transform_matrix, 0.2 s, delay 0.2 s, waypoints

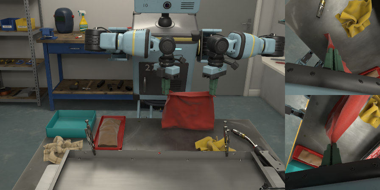R 410 0 211, 0 0 -100, 70 71 0, 2. L 410 206 215, 1 0 -100, 70 -72 1, 2. Base. Camera 1607 -66 659, -93 -3 -36, -3 100 1
right matrix: -0.710 0.705 0.003 0.410 0.705 0.710 0.003 0.000 0.000 0.004 -1.000 0.211; gripper: 0.002
left matrix: 0.718 0.696 0.008 0.410 0.696 -0.718 -0.001 0.206 0.005 0.007 -1.000 0.215; gripper: 0.002
base: 0.000 0.000 0.000

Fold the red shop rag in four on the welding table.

right matrix: -0.721 0.693 -0.002 0.418 0.693 0.721 0.003 -0.033 0.004 0.001 -1.000 0.256; gripper: 0.000
left matrix: 0.731 0.682 0.007 0.417 0.682 -0.731 0.001 0.175 0.006 0.005 -1.000 0.258; gripper: 0.005
